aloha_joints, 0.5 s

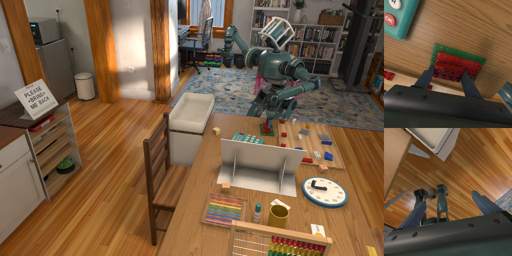R joints -7 129 31 122 -47 85 -136, 321 -266 1054, 0 0 -100, 0 -100 0, 110. L joints 99 59 -114 90 -85 74 -13, 484 357 806, -1 0 -100, -69 -73 1, 62. Torso joints 302. Base. Camera 2004 1405 1768, -54 -68 -49, -79 61 1
[1.727, 1.023, -1.990, 1.578, -1.484, 1.294, -0.231, 0.57, -0.131, 2.255, 0.540, 2.134, -0.818, 1.475, -2.378, 1.00, 0.302, 0.000, 0.000, 0.000]

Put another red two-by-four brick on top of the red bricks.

[1.695, 0.973, -1.982, 1.515, -1.476, 1.276, -0.304, 0.47, -0.131, 2.255, 0.540, 2.133, -0.818, 1.476, -2.378, 1.00, 0.302, 0.000, 0.000, 0.000]
